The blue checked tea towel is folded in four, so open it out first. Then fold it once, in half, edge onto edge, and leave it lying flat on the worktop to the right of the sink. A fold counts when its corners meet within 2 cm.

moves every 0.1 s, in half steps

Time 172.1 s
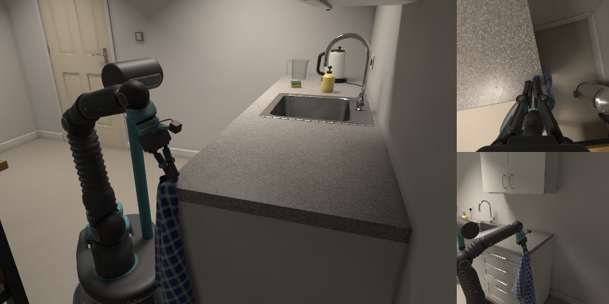C524 R467601447539591487454507411002e375583511

R592502565507470493500
R592500565507472495500
R592498565507474495500
R590498565509474493500
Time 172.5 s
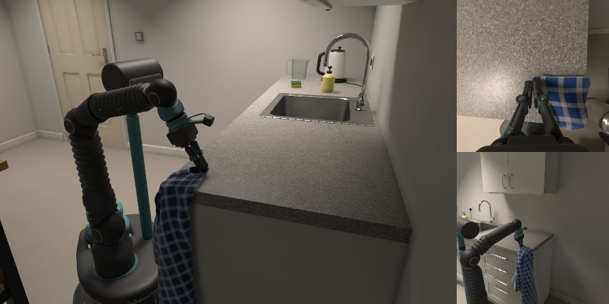C524 R484601459543590498471511405002e382582504

R588498565509476493500
R588498565507478493500
R588498565507480493500
R590498565505480491500
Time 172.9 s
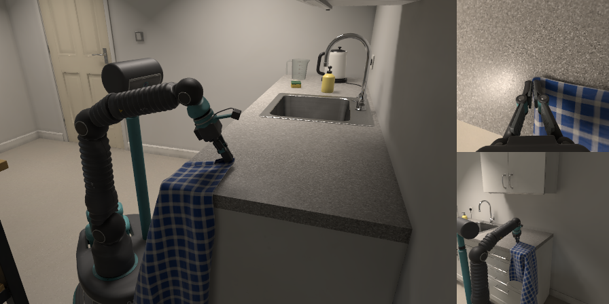C524 R506601475546588511490517402002e393582498

R590498565504482488500
R588498567504484488500
R586498566504484488500
R586498566502484486500
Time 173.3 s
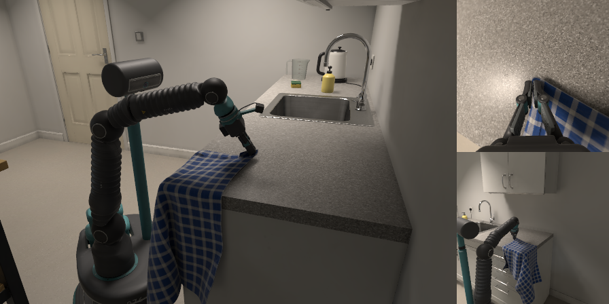C524 R525600489550585519503520402002e407583496

R586496566500486484500
R587496569500488484500
R587498569500490484500
R586500566498490482500
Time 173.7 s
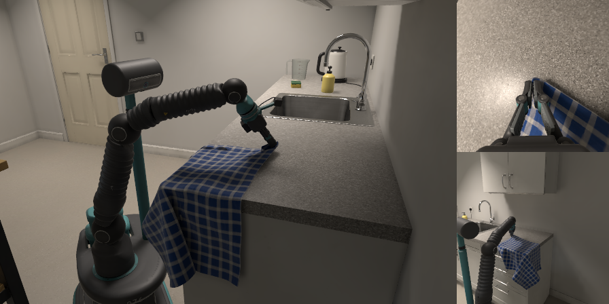C524 R544600504557579523514518403002e420586497

R586498566499490480500
R585500568499492478500
R585502568499494476500
R585502568498496471500
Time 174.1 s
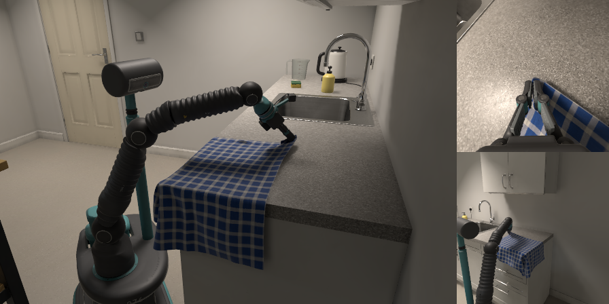C524 R562600518567570525522514403002e433591501

R588504567498496471500
R586504566498496469500
R584506564498498467500
R575506559498500469500
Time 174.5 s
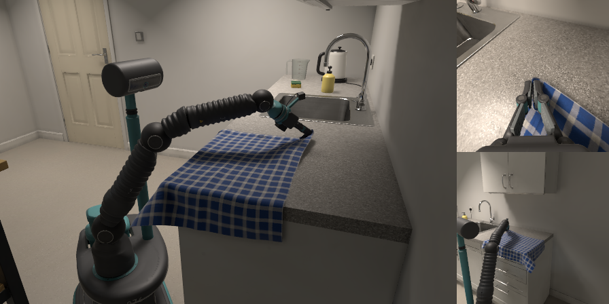C524 R581601533579555526527507404002e443597506

R566506551498500471500
R553506542499500476500
R542506532501500480500
R524506517
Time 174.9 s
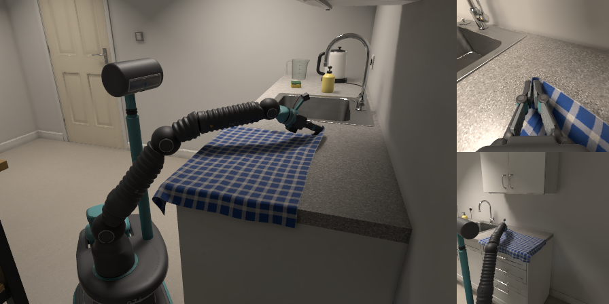C524 R592602541587542525527502404002e450602511

hold
hold
hold
hold
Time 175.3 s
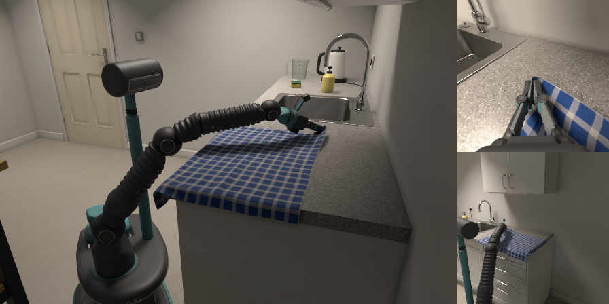C524 R594602543589539525527501404002e450602511

hold
hold
hold
hold
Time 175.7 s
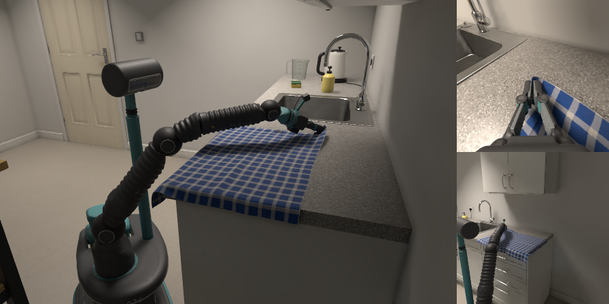C524 R594602543589539525527501404002e450602511

hold
hold
hold
hold
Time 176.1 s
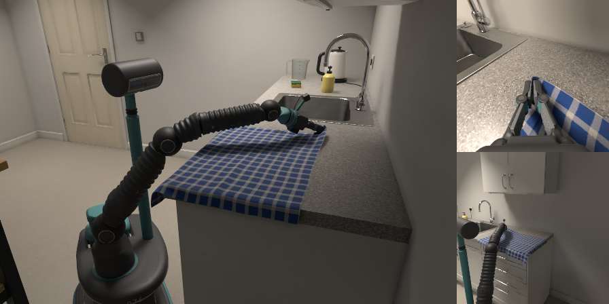C524 R594602543589539525527501404002e450602511

hold
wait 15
R500504498500498500538
hold
hold
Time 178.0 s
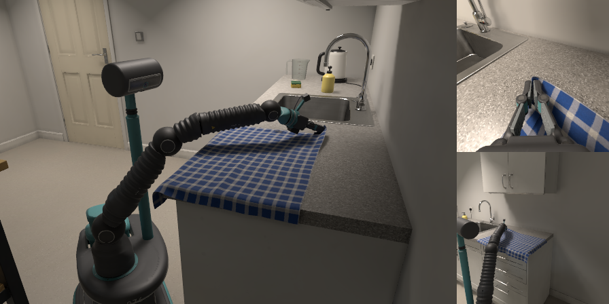C524 R594602543589538526528501404002e450602511

hold
hold
hold
hold
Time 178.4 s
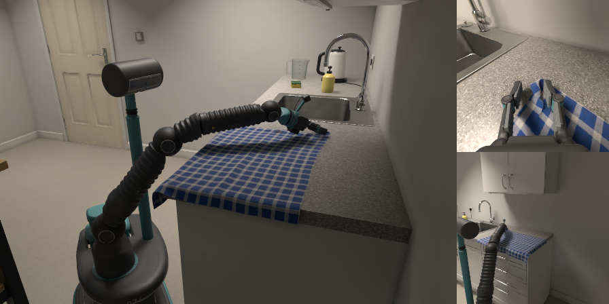C524 R594603543588539526528501404040e450602511

hold
R498494500
R498478500
R498458498498500500540
R496444497499500496540
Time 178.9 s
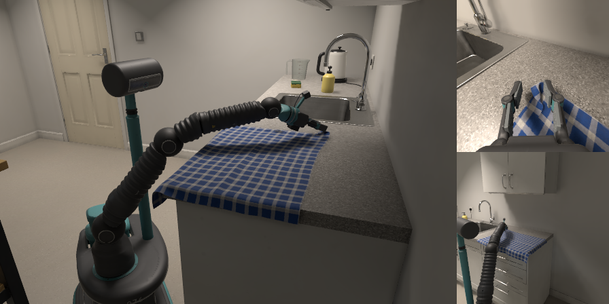C524 R594598543588539526528500404040e452603511

R487438492497498495540
R465444477494498503540
R443456462492498515540
R428474452491498523540
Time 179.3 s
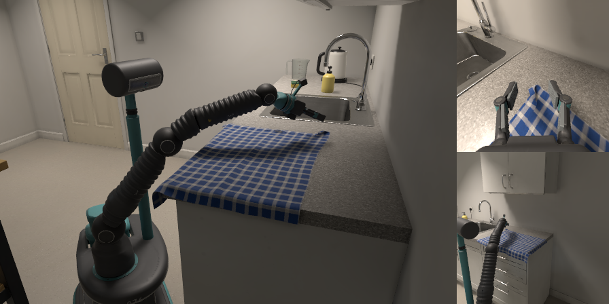C524 R589588539588541525529497404058e450601510

R422492449490500529529
R420504449490500531500
R424514449491500533500
R430524454491500533500
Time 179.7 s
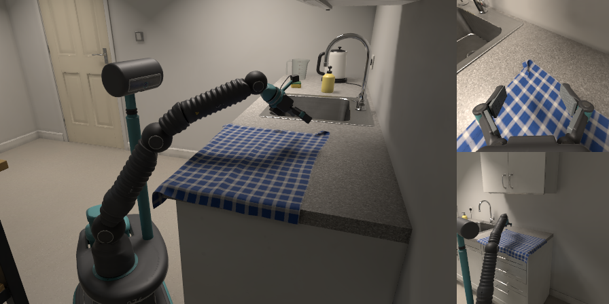C524 R571587527576562522530497405096e442596506

R435528457492502531500
R444530464494502527500
R457528472497500522500
R476518485498500514500
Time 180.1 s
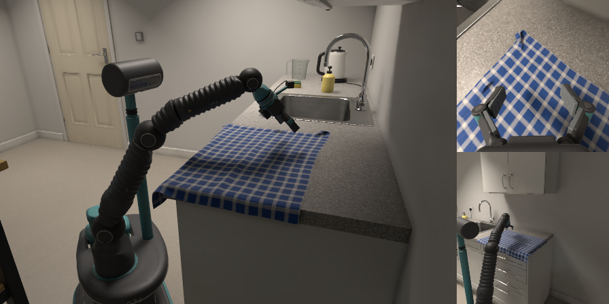C524 R559592519563575519530499405096e437593503

hold
R500500500
hold
hold
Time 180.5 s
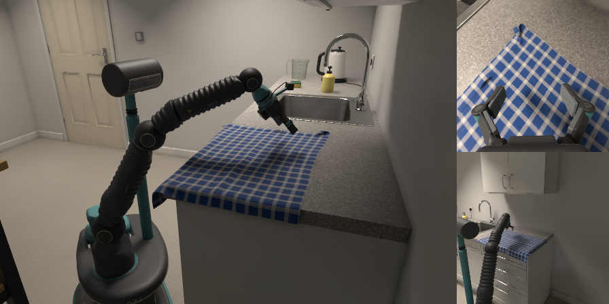C524 R558593519561577518530499405096e437593503

R500500502496496499460
R498498512478480495460
R497494524461462493460
R494492529453452491500
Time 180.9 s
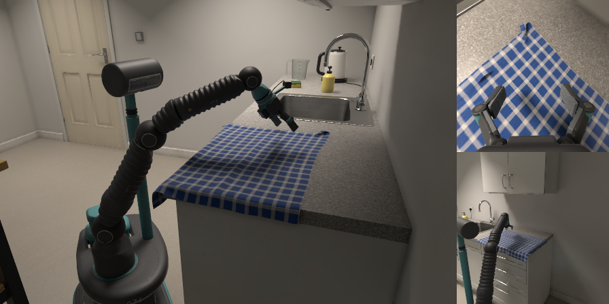C524 R558592521561578516543484411094e438594505

R494492529451450489460
R492492529451452491463
R494494529450452493500
R496498530450452493500
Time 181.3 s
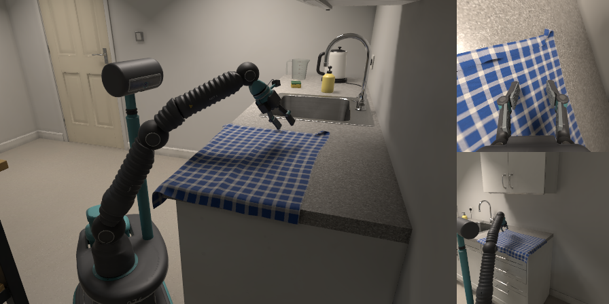C524 R557591528561579509568453444045e439595509

R494496529450450493500
R496498530450450495500
R498502530450452497500
R496502532450452499500
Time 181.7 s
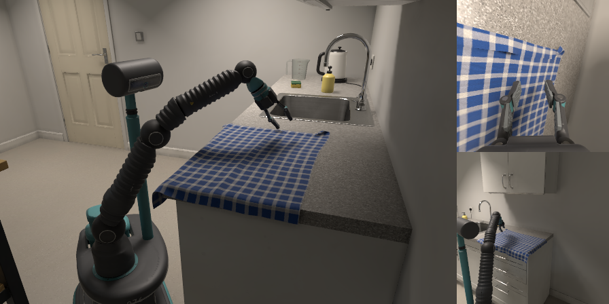C524 R556591534562579503578439486045e440596513

R494500529450452499500
R496504530450452499500
R498508530449452501500
R498510528449454503500
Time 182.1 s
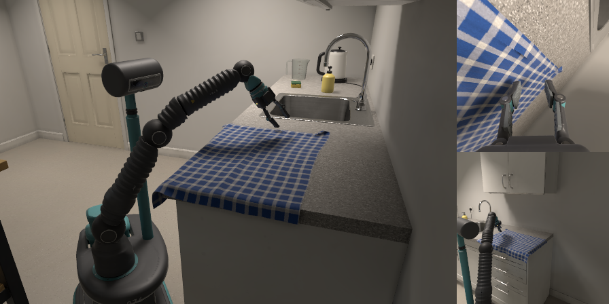C524 R555592541562578494572445543045e441597518

R498510528447454505500
R498512528447454507500
R498516528448454509500
R498516528448454509500
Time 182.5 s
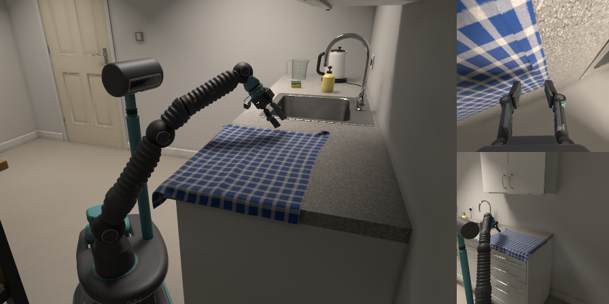C524 R555594546562577486555469577045e442599523

R498516526452458510500
R501524520468472514500
R504532513486486516500
R507532511
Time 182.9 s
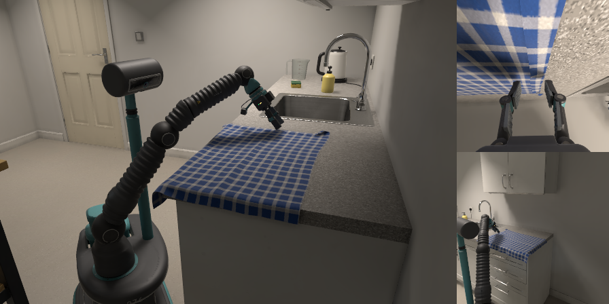C524 R555600552558579480533499594045e446603527

R503518510
R503508519498500498500
R507502525499500494500
R507496525497500490500
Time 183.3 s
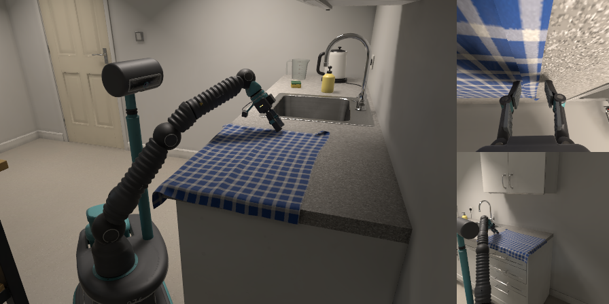C524 R556603555559578479533500594045e446604529

R505488523500500488500
R505482523508500489500
R507478521516500488500
R509480523524500489500
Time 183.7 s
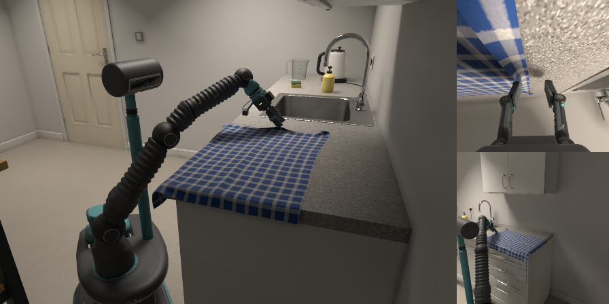C524 R558599560566574483533492594045e445603530

R508484527528500490500
R510492530529500492500
R512500532529500494500
R512506530525498497500
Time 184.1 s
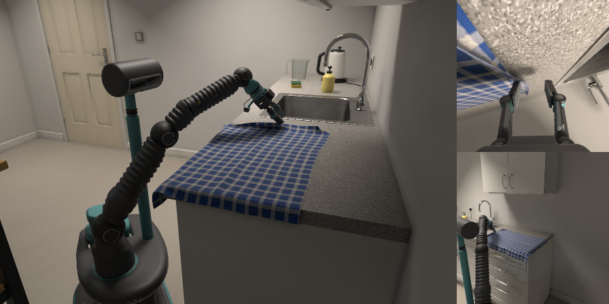C524 R560598567570571498532471590045e444602529

R511506526523498497500
R507494521519500495500
R504480515521502493540
R504464499535514495540
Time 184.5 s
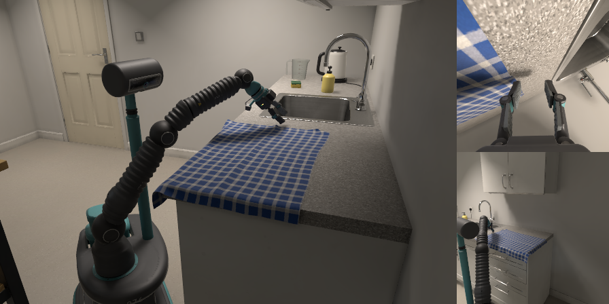C524 R562597572572568509531457585045e443601528

R505458480549530499540
R505464466554538503540
R504474456555540508536
R503484450553542513500
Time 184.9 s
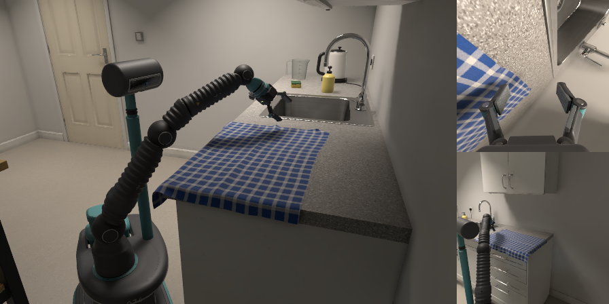C524 R563589565574565515550431552086e443600523

R499488447552542517500
R495492447550542517500
R491494446550542517500
R491498448550542519500
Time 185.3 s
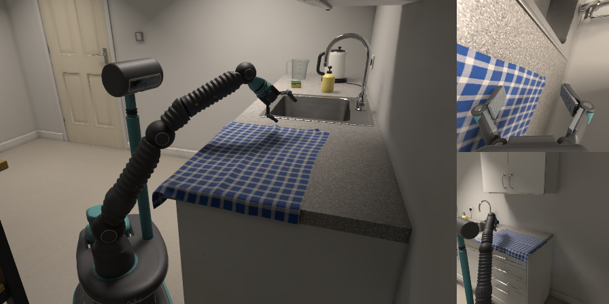C524 R562587554571568518568427505096e442598518

R494498445550544521500
R491500446548544521500
R491504446546544520500
R490506444546546520500
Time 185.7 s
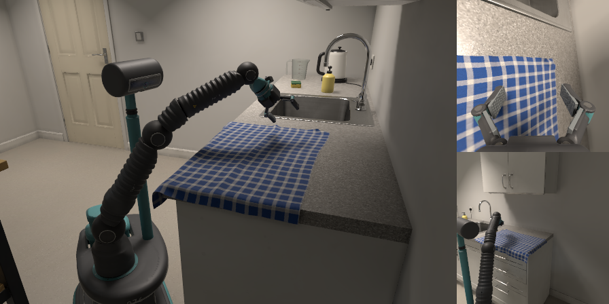C524 R561588542567571521572445457096e441596512

R492508442545548522500
R490512444543548522500
R490518444543548524500
R488518444541548524500
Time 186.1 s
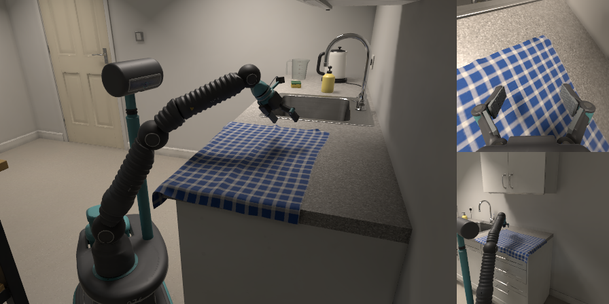C524 R558590530562575522556477420096e439594506

R489518448537544521500
R492512471522528513500
R495504489
R500502500500502502500
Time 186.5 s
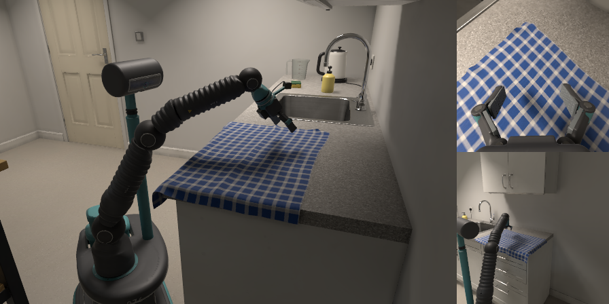C524 R557593523559577523539497408096e437593504

hold
hold
hold
R504514472500500502474
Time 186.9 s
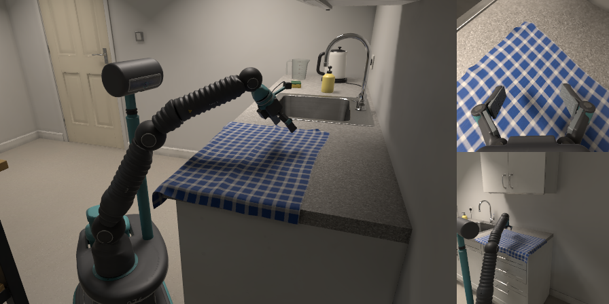C524 R557593523559578522538497408096e438594504

R509528447499500504500
R510532439
R509530449502500502500
R506528469505500495500
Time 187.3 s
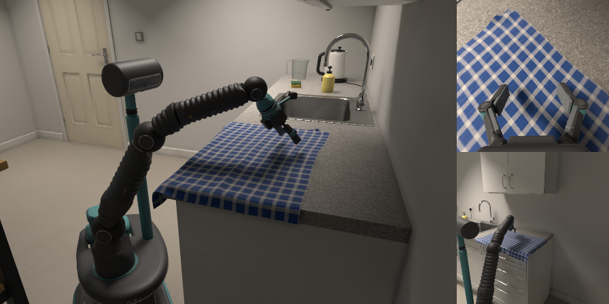C524 R559600511558578523538499408078e438593499

R505530491508500489500
R500524500505500491500
R500522500
hold
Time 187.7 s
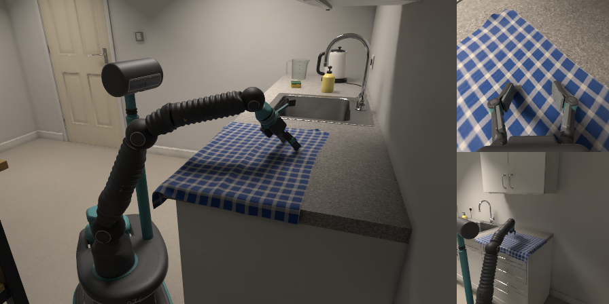C524 R559604511562574526539500408070e432591499

hold
R502510500
hold
R506510503
R528510514500500498500
R553508525503500494500
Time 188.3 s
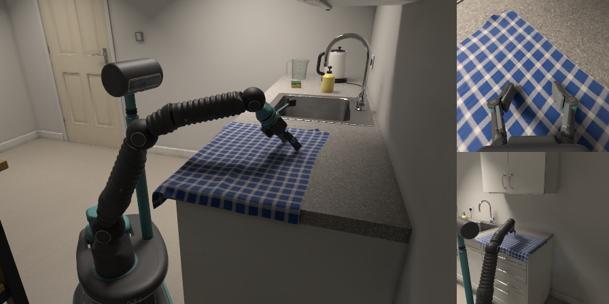C524 R560604511562574526538500408070e433591499

R562508531503500492500
R562508531503500490500
R562508531506500487500
R562510531506500485500
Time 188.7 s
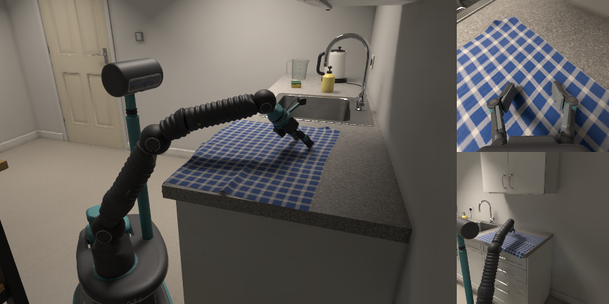C524 R574604517568568528538500408070e443597500

R563510529508500483500
R563510529509500481500
R562510531511500477500
R556510530511500477500
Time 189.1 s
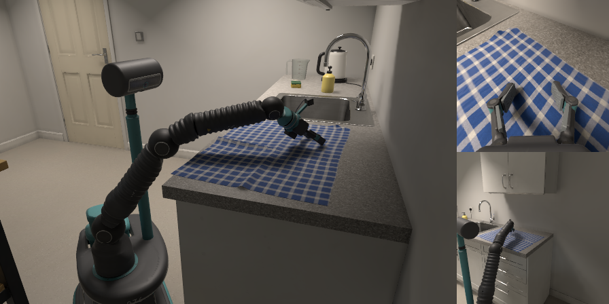C524 R586604523577555532538500408070e449601502

R538510517506502485500
hold
R506510503
hold
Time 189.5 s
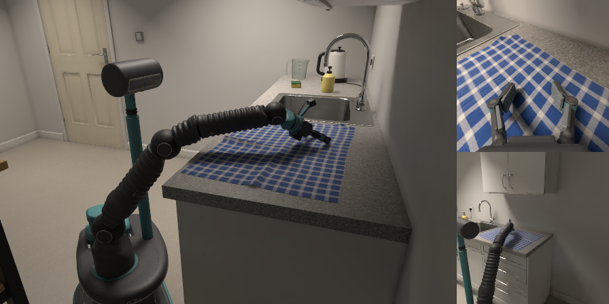C524 R591604525581549532537500407070e451602503

R504508503
R504496503
R499480506498496502490
R483458518482484496490
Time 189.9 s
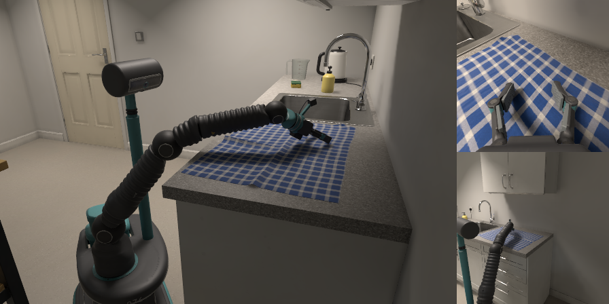C524 R591604526581549533538500407070e452603503

R465444532463470489480
R451444548452460485500
R446454557447456487500
R445464561445454486500
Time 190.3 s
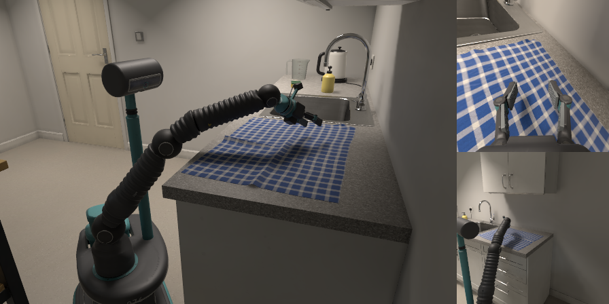C524 R582592535576554537559467426050e451602506

R447470559445452486500
R447474559446452484500
R450480558448454483500
R452484558448454483500
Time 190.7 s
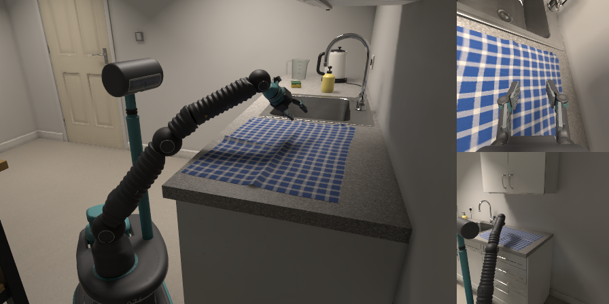C524 R571586548569561539572437470050e450602511

R454486556446452482500
R456490556446452482500
R454492554448452481500
R454496554450452483500
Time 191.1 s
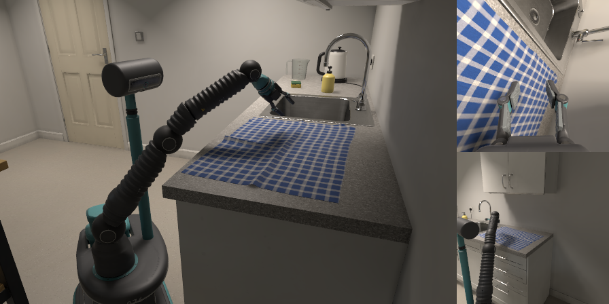C524 R562584559565566537566427516050e449602517

R452498554450450483500
R454502556450450483500
R452502556450448483500
R450508558450448485500
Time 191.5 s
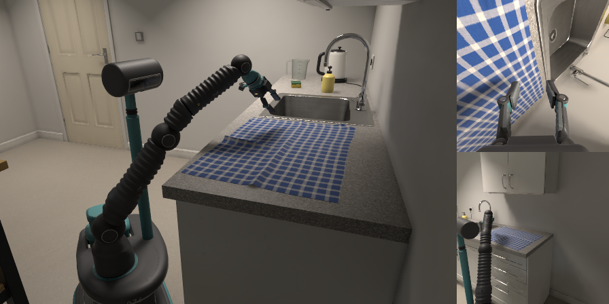C524 R551584572560572534537437568050e446602524

R449512560451446487500
R447512561453446489500
R447518561453444489500
R443522563455442490500
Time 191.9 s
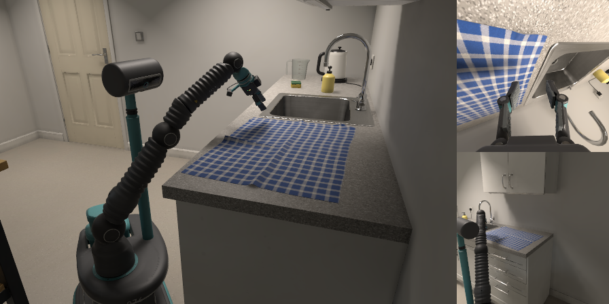C524 R540587586554579530499466594050e445603532

R443524563457444492500
R450528558462448495500
R459526549468456496500
R474514527482474498500
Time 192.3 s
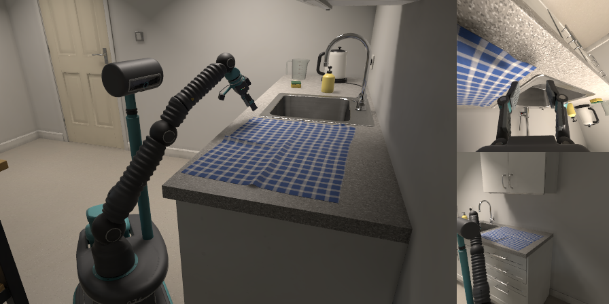C524 R529592598548584526461494592050e441604538

R490506511494490499500
hold
hold
hold
R511510495
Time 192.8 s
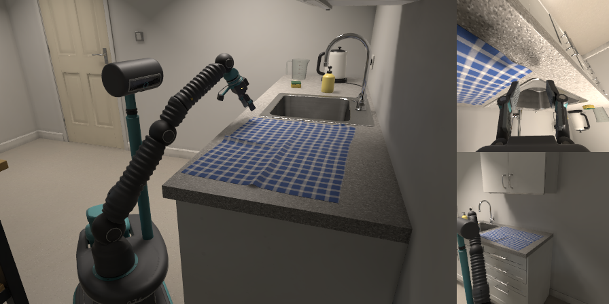C524 R528593599547585526457497590050e441604539

R519522493498500498500
R523528491499500496500
R519526493499500496500
R519528491499500496500
